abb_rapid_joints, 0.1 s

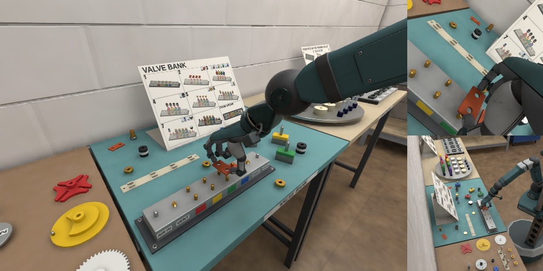R joints -64 16 105 22 6, 295 517 63, -5 3 -100, 51 86 0, 29, tips 16 17 107, 16 78 108, 6 44 66. Torso joints 472. Base. Camera -78 454 360, 84 25 -47, 28 -96 -2
MoveAbsJ [-63.7,16.1,104.9,22.1,5.7], vmax, fine, tool0;
g_MoveTo 29.0;
Set_thumb [15.9,16.8,107.2];
Set_index [15.9,77.8,107.9];
Set_middle [6.4,43.8,66.4];
Set_torso [472.0];
Set_base [0.0,0.0,0.0];

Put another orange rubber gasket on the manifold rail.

MoveAbsJ [-63.6,16.7,105.8,20.5,5.7], vmax, fine, tool0;
g_MoveTo 14.3;
Set_thumb [15.6,20.6,106.2];
Set_index [16.9,73.5,106.7];
Set_middle [6.4,43.8,66.3];
Set_base [-0.2,0.0,0.0];
